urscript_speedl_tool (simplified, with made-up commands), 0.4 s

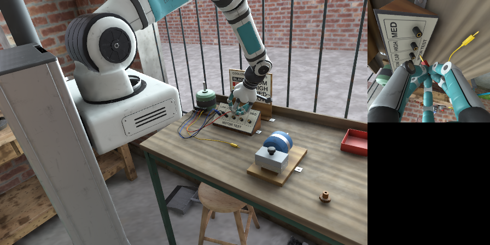R 154 536 1026, -35 89 31, -92 -26 -29, 8, tips 0 -12 145, 10 -4 144, 8 9 145, -8 9 145, -9 -3 143. Base. Camera 663, -7 48 88, 99 15 0

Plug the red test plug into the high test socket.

speedl(in_tool([-0.004, -0.031, 0.025, -0.03, 0.05, -0.04]), a=5)
rq_move(239)
set_thumb([0.000, -0.008, 0.006])
set_index([0.014, -0.004, 0.011])
set_middle([0.009, 0.014, 0.010])
set_ring([-0.011, 0.013, 0.009])
set_little([-0.016, -0.004, 0.010])
set_base([0.000, 0.000, 0.000])
